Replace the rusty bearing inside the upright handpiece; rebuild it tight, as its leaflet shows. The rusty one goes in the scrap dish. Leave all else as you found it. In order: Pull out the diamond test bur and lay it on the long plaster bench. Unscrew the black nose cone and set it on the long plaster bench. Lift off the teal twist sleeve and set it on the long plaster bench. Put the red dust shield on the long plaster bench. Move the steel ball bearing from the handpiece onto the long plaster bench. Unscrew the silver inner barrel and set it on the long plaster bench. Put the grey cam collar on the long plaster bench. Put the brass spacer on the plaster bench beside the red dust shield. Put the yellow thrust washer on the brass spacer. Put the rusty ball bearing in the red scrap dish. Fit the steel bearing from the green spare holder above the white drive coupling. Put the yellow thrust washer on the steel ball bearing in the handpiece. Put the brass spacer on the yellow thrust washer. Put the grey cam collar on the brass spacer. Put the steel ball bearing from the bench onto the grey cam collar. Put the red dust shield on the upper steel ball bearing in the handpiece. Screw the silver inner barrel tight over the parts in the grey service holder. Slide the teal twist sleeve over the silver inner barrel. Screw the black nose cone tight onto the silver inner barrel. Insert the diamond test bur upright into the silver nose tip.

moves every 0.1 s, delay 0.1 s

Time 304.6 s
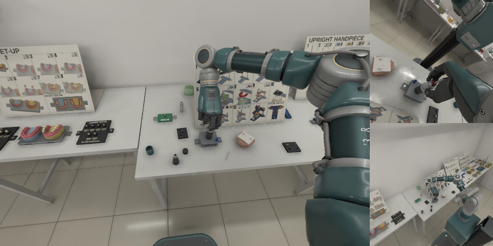C549 R523603336500600495496495400016t515530624i524562625m506561625r490540561l479540555e578542309 E494549

R500500499500554500500t502515496l500500498e540501473
R500500498500554500500t502517495i499493498m499490496r500501497l500500498
R499500498500554500500l500501498e541500464
R499500498500554501500
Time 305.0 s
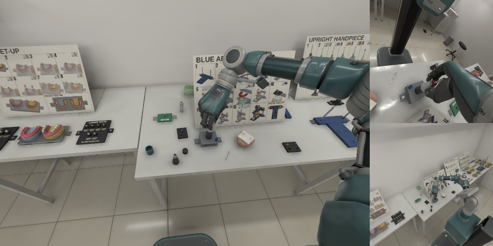C549 R523603336497600496426495433016t515530624i524562625m506562625r490540558l479540553e593541298 E494549

R500500498501554501500r499501499e534495460
R500500498501549500500
R499500498501544500500
R499501499500539500500i498492497r500502499l500501499e511487479
